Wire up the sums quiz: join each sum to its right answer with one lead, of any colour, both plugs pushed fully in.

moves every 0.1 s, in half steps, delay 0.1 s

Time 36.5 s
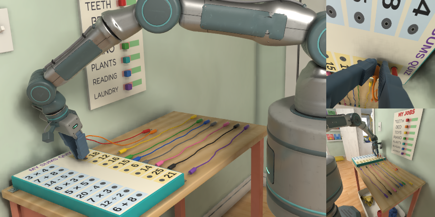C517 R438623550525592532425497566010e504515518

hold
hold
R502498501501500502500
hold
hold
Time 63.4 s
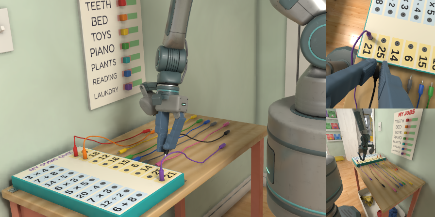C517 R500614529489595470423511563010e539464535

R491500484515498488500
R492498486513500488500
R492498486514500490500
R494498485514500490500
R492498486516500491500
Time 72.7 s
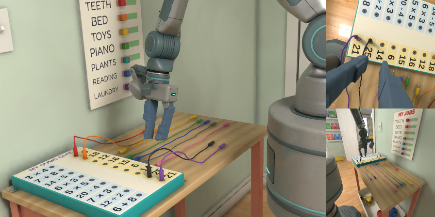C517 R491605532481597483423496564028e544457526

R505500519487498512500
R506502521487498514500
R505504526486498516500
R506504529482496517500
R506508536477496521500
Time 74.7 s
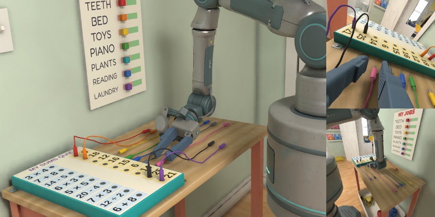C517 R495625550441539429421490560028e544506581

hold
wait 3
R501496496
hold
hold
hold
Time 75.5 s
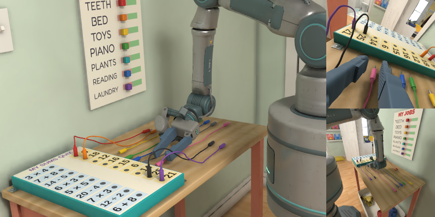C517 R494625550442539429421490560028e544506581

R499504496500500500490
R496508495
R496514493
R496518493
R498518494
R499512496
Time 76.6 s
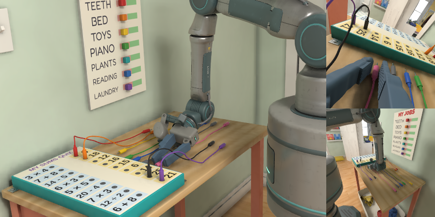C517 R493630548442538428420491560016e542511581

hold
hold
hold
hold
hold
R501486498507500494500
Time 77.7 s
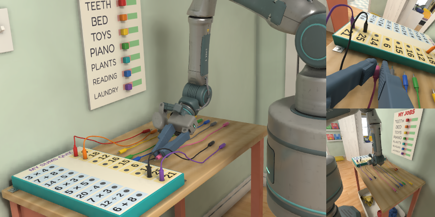C517 R494624547448556435421497561010e542497575

R507468481522500467500
R509470479524500467500
R503472474524500467500
R498476469525498468500
R492484469524498473500
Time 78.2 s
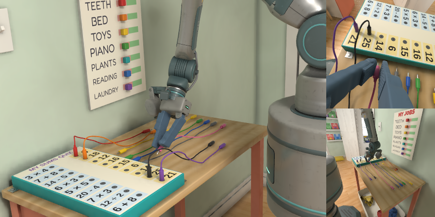C517 R495616542468581450422508562010e541475557

R490488470524498475500
R488492472521498478500
R487494475519498480500
R490496478518500483500
R490496478519500485500
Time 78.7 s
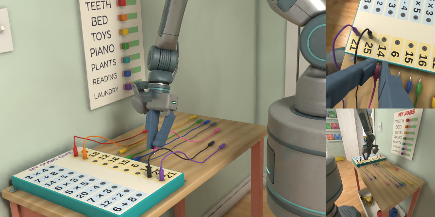C517 R492615536487593467423511563010e537467540

R488496480519500487500
R488498480517498487500
R489498482518498489500
R491500482518500489500
R491498484518500489500
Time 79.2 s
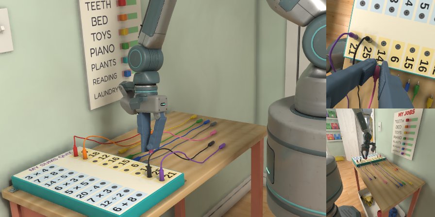C517 R489614531498598483423510563010e533466529

R491500484518500489500
R489500482520500488500
R490500480522500488500
R487500481524500487500
R486500479525500487500
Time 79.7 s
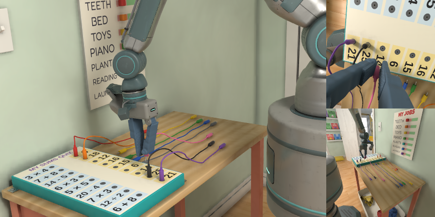C517 R486615527508600500424506565010e529467519

R484502478529502486500
R483502476531502485500
R484504479529502486500
R487504483526502489500
R490504486518502491500
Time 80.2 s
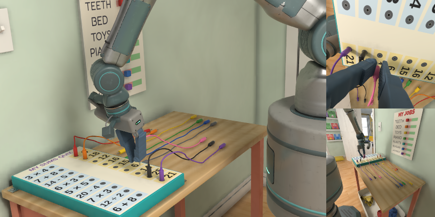C517 R481616521521595524425499566010e522474506

R495502489513500494500
R498500494
R501498498502500499500
hold
hold
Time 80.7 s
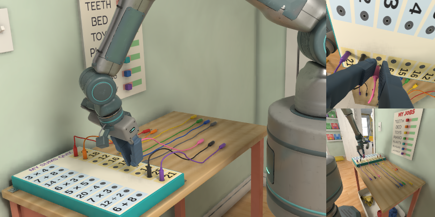C517 R480617519524592532425496566010e519478500

hold
hold
R503498503
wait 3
R502508501
R502518501
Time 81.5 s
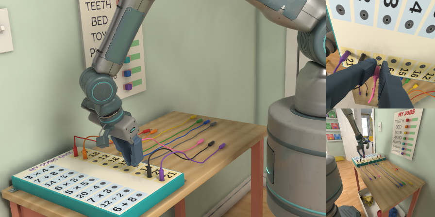C517 R480617519524592532425497566010e519478501

R502520501
R500512500
R502512499
R502512499
R502508501
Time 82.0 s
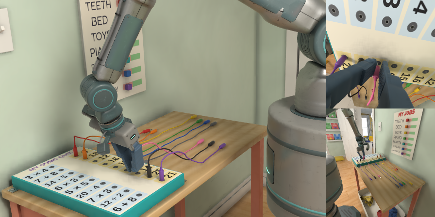C517 R480622519524592532425497566010e517481501

hold
R502502501
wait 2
R502508501
R502512499
R502512499
R502506499
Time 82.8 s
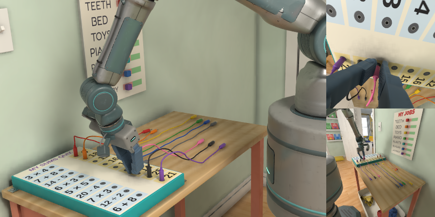C517 R480623519524592532425497566010e516483501

R502504501
R502500501498500501510
R502500501498500501507
hold
hold
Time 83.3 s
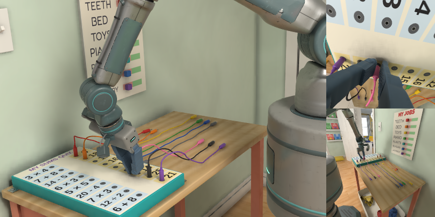C517 R480623519525592532425497566016e516483501

R505496503500500500500
R514490515502500493500
R523482525505500488500
R521484523504500491500
R514490515
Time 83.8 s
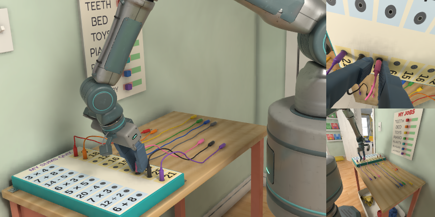C517 R482621523529590534425500566017e516483502

hold
hold
hold
R502496501500500500483
hold
hold
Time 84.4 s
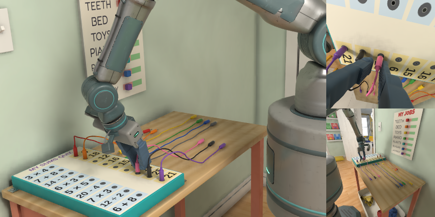C517 R484621524530589534425500566014e516482503

hold
R502502499
R502510499
R502518499
R502526499
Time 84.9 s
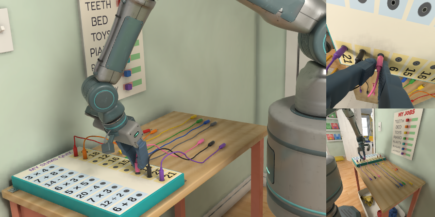C517 R484621524530589534425500566011e516482503

R502528501
hold
R502520501
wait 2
R502512501
R502506501502500499510
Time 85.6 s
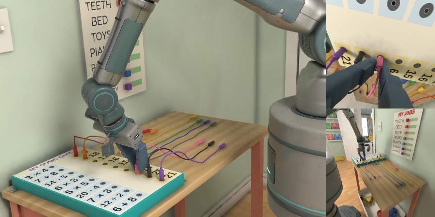C517 R483622524530589533425501566011e515484503

R502504501502500499507
hold
hold
R504494499499500502500
R500478500495500505500
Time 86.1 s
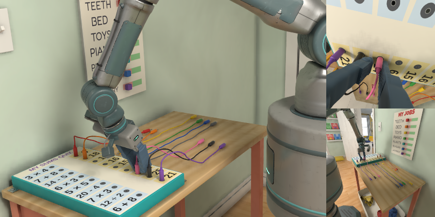C517 R483623524530589534425500566018e515484502

R496462501491500511500
R494452502482500519500
R495452504476500525500
R496452507472498528500
R495456514472498526500
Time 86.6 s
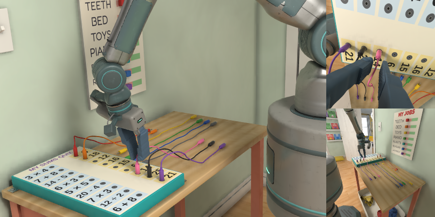C517 R482614524517596521425498566018e523473507

R499462519473498524500
R500470523475498523510
R500478523479498520500
R500484523482498517500
R502490522485498514500
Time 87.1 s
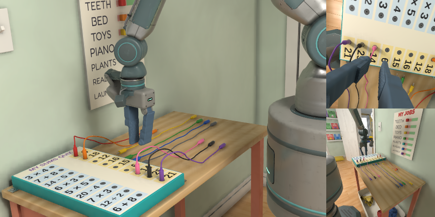C517 R481606529497600500424497565028e535462517

R504492522487498514500
R503494520487498514500
R503496518487498512500
R503498518487498512500
R501498518489498511500
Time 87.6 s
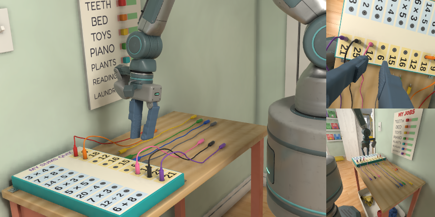C517 R482605535485598488424497564028e539460525

R503500518489498511500
R503500518489498513500
R503502520487498514500
R504502522485498514500
R502504524483498515500
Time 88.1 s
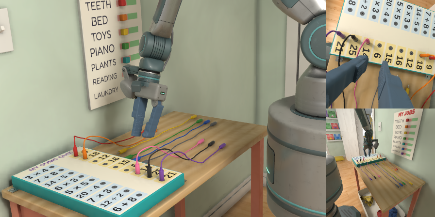C517 R482606540475594477423495564028e541461533

R503506526482498517500
R504510530479498522500
R505516532476496525500
R503522534472496528500
R503526532472496528500
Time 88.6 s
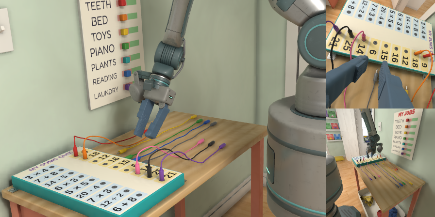C517 R483610548458580457423494563028e541471552

R503532526472496528500
R503536518472496526500
R503540510470496527500
R502540506472494526500
R502536501475496523500
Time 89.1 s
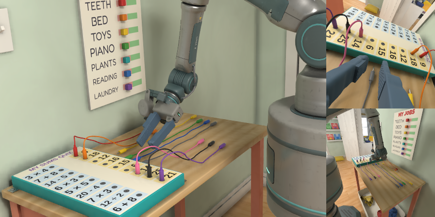C517 R483619553445557439422492562028e540488568

R502530499479496520500
R501522498485498514500
R501516498491498511500
R501506498495500505500
R501502498
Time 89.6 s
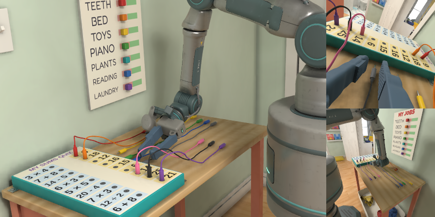C517 R483625553441539430421490561028e540507578

hold
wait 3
R499496496
hold
hold
hold
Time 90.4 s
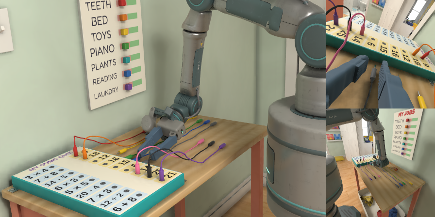C517 R483625553440539430422490561028e539508578

R499502496500496500490
R496508493500494500500
R495516491500494500500
R498518492
R500516494
